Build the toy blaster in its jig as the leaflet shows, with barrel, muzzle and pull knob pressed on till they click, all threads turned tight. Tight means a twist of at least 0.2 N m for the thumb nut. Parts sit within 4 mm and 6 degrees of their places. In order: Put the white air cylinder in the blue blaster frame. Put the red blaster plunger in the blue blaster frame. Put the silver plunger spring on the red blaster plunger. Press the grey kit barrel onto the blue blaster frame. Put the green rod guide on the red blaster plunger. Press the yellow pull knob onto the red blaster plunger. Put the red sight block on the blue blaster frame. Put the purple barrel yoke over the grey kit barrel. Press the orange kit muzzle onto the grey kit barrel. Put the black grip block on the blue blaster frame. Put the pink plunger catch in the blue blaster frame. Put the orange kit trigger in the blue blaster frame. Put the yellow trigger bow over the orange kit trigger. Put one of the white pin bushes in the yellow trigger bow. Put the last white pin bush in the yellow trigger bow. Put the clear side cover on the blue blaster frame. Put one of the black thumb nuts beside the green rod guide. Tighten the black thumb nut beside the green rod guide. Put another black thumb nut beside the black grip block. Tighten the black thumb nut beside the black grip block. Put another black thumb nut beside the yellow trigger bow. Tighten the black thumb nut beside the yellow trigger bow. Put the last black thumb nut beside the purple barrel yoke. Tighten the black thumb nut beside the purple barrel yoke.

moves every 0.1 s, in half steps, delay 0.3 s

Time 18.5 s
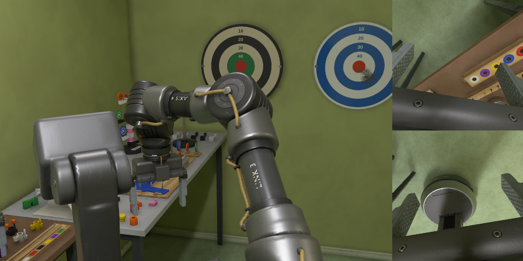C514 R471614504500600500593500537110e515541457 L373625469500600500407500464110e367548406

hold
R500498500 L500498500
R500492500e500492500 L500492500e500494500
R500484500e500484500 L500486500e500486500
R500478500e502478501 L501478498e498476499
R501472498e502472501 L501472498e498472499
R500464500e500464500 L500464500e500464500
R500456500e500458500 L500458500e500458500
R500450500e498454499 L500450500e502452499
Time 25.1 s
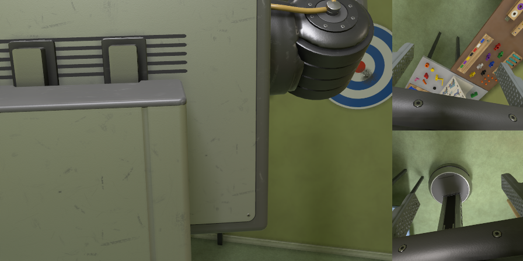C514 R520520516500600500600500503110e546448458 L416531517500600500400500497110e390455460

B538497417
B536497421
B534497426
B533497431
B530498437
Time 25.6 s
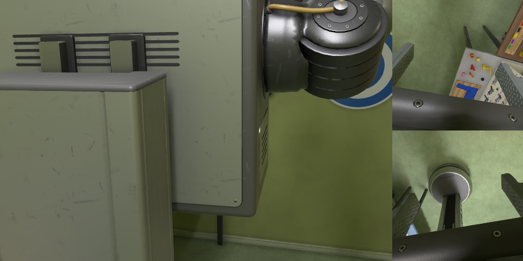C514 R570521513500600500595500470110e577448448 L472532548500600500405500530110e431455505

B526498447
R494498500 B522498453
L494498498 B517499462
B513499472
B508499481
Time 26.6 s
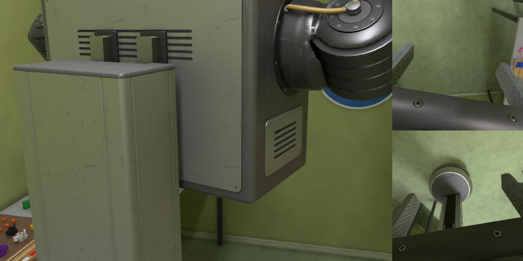C514 R611521496500600500582500443110e597448434 L528531558500600500418500557110e472455529

B517499510
B521500512
B525500515
B529500517
B533500518
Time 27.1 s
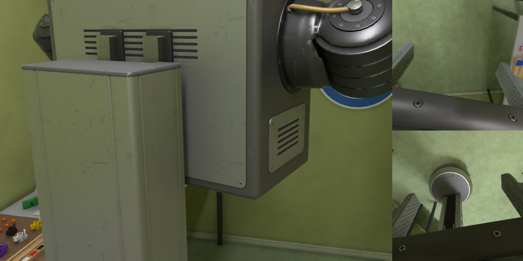C514 R613520502500600500582500443110e600448441 L530531564500600500418500557110e474455535

B536500521
R503502505 L501502502 B540501523
B543501525
L499500504 B547501526
B549502525
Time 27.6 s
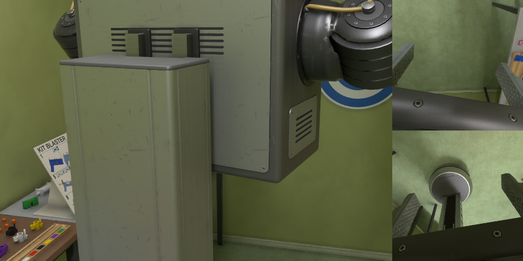C514 R617520519500600500585500447110e606448456 L531531577500600500415500553110e477455545

B553502528
B556502527
B558502526
B560503528
B562503529
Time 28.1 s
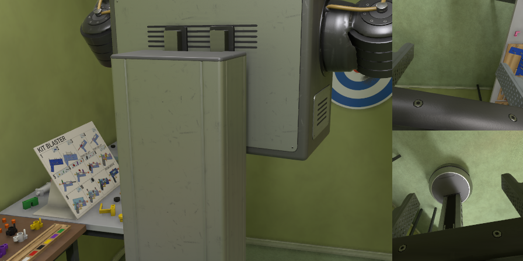C514 R622520554500600500589500454110e617448494 L531531604500600500411500546110e480455569

B565503528
B567503526
B568503527
B570503528
B571503528
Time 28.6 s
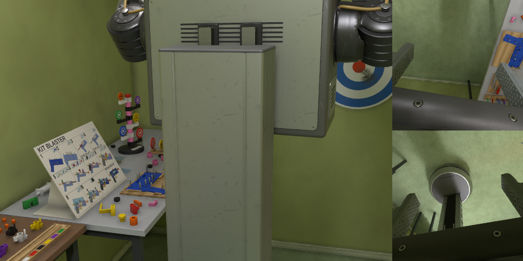C514 R624520590500600500593500463110e624448526 L529531632500600500407500537110e481455590

B573503528
R498500501 B572502528
B573502529
B574503531
B574503531
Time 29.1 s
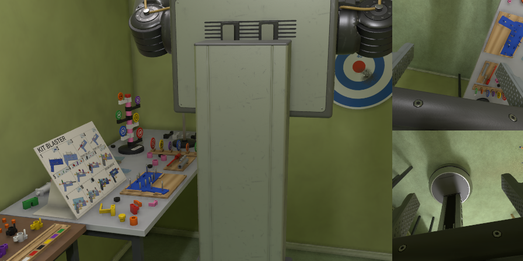C514 R622521640500600500597500474110e630448581 L523531670500600500403500526110e480455626

B573502529
B573502528
B573503531
B572503531
B571502528
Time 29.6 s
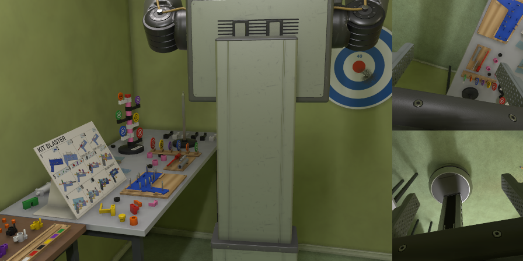C514 R616521682500600500599500484110e630448620 L515531703500600500401500516110e477455651

B570502527
B568502528
B566502528
B566502526
B563502526
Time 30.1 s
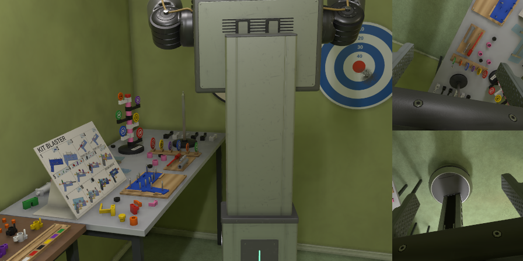C514 R605520727500600500600500495110e626448667 L501531736500600500400500505110e469455681

B560502524
B557502523
B555501521
B553501520
B549501519
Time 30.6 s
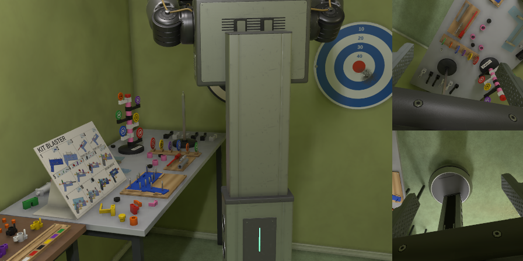C514 R588521770500600500600500506110e615448716 L484532768500600500400500494110e458455711

B547501519
L501500498 B544501516
R501500498 B540501515
B537501514
B533500511
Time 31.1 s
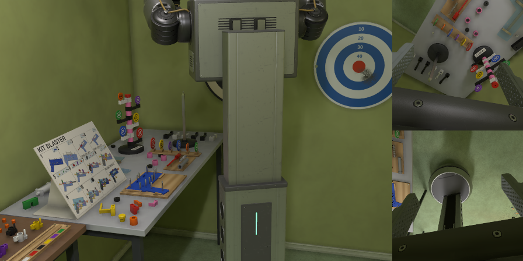C514 R575521797500600500599500513110e607448741 L472531787500600500401500487110e450455727

B529500509
B526500509
B522500509
B518500507
B514500506
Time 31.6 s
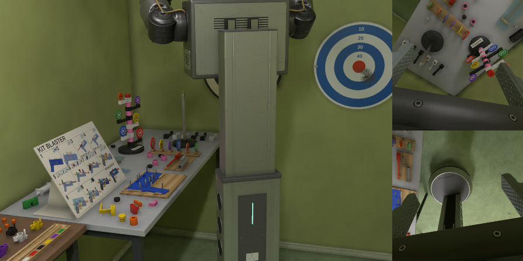C514 R564521818500600500598500518110e598448766 L461532803500600500402500482110e442455742

B510500506
B506500504
hold
hold
hold
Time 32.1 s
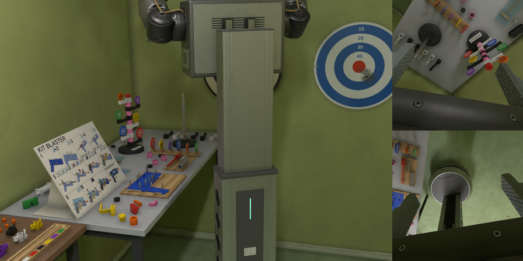C514 R559521827500600500598500520110e595448773 L457532809500600500402500480110e440455747

hold
hold
hold
hold
hold
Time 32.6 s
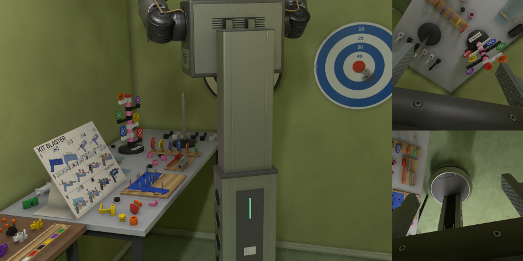C514 R559521826500600500598500521110e595448774 L457531809500600500402500480110e440455747

R501498498
hold
hold
L492504498500508500500
L485510493500520500500
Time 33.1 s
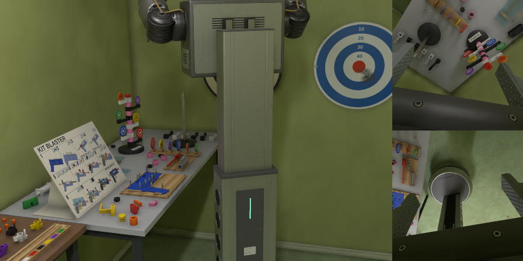C514 R559521827500600500598500521110e594448774 L456532809500600500402500479110e440455747

L467522486500542500500
L450532479500564500500
L437540474500580500500e439514481
L433542471500586500500e432524483
L433544471500588500500e432528481
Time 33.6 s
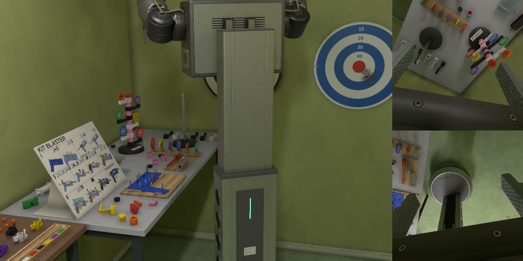C514 R559521827500600500598500521110e594448774 L452535807500600500400500500110e436455746

L433546473500588500500e437526479
L435546474500590500500e439532479
L435544472500590500500e441532480
L433544471500590500500e442534478
L433544471500588500500e444536477
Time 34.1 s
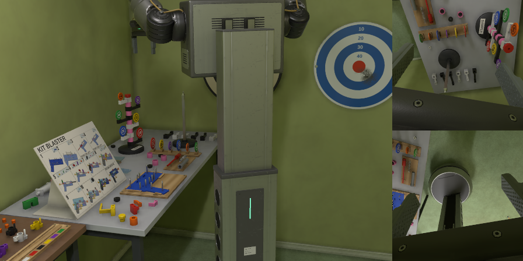C514 R558521827500600500598500521110e594448774 L435546800500600500428500569110e420460741

L432546471500590500500e449536476
L433544473500590500500e452534473
L433544471499590502500e456534474
L435544472501590502500e456538474
L433544471502590501500e458534473
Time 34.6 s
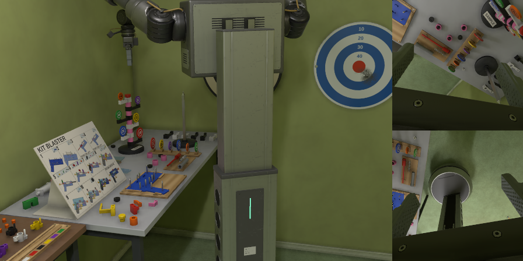C514 R558521827500600500598500521110e594448774 L416559792501600500507500600110e403471734

L433544471500590500500e462536474
L432544471500590500500e464540474
L433546473500590500500e464542472
R500500500 L435544474500588500500e468540474
L433544473500590500500e471536472
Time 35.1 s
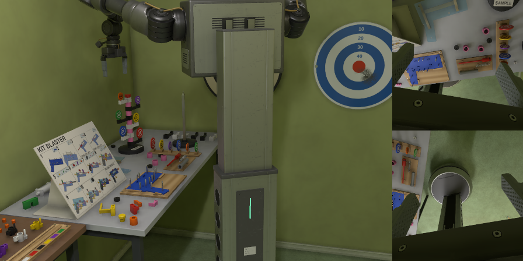C514 R559521827500600500598500521110e594448774 L399570785500600500576500565110e393480727

L433544471500590500500e473538473
L439540475502584501500e476536476
L450534479501568502500e481530480
L465522485499548502500e489520488
L483510493500526500500e495508494
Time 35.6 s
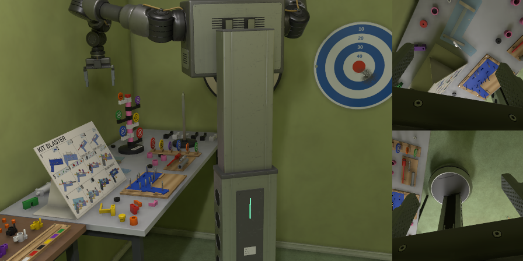C514 R558521827500600500598500521110e594448774 L382582778501600500600499493110e386490721

hold
hold
L502498501
hold
L504504493500502500500
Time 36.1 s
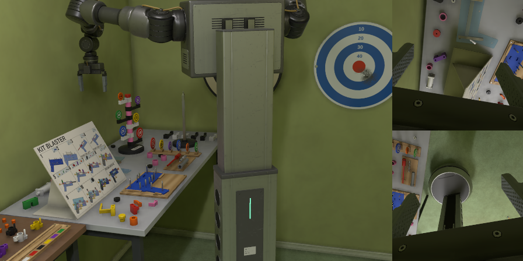C514 R559521827500600500598500521110e594448774 L378585776500600500596500471110e384493719

L512506481500506500500
L529514459500512500500
L545520434500518500500
L556526419500522500500
L559526416500522500500
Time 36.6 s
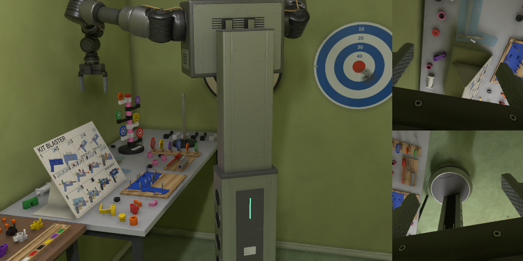C514 R558521827500600500598500521110e594448774 L379586773500600500595500468110e383493717

L548520433500518500500e478526449
L530514455500512500500e485520466
L515508477500508500500
L506504494
hold
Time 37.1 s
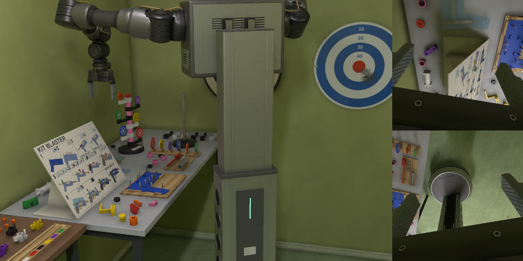C514 R559520826500600500598500521110e594448774 L392591755499600501588501452110e377497703

hold
hold
B502500504
B507500515
L500500500 B513500529
R494502505 L496502501 B519501542
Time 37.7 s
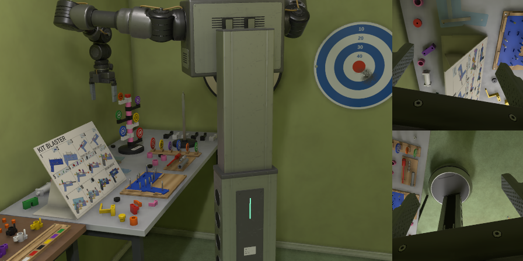C514 R558521827500600500598500521110e594448774 L393592754499600500587501450110e376498701

R490502505 B524501553
L494504500 B528502562
R494500500 L496502499 B532502569
B535502576
L501500498500498500500 B536503578
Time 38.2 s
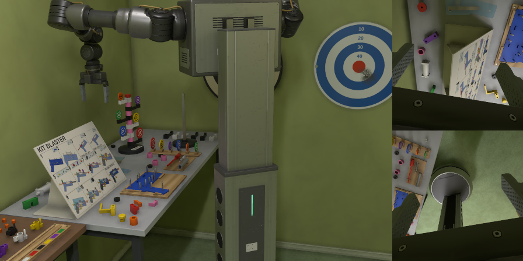C514 R535521837500600500594500534110e574448792 L381592742499600500593501463110e370498685

B535503579
L499500498 B534503576
L499500498 B532502569
B529502563
B524502554
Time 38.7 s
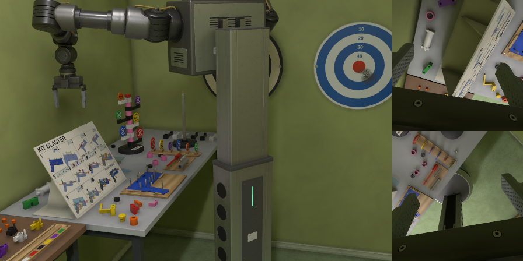C514 R487521848500600500583500556110e541448812 L363592717499600500599501488110e366498661

B519501544
R506498500 L504498501 B513501529
L503496503500502500500 B508501517
R508498502 L503496505
hold
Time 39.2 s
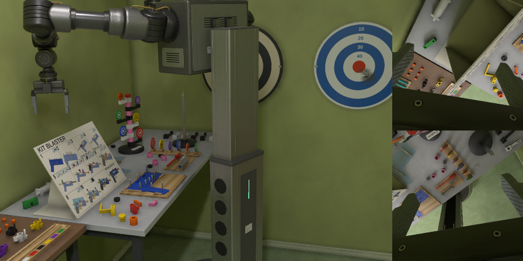C514 R444521847501600500568500573110e503448824 L351593691500600500599500510110e368498637

L504498501
R502500499
hold
hold
hold
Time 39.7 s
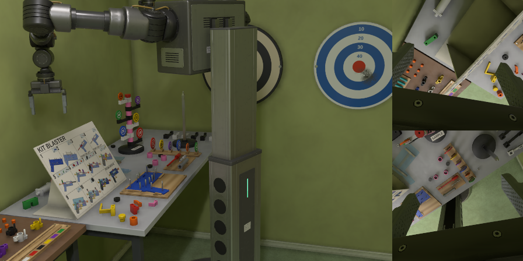C514 R442520847500600500567500574110e502448825 L351592690500600500599500511110e368498637

hold
hold
L498512499500506500460 B500500500
L492528498500512500460
L483552493500522500460
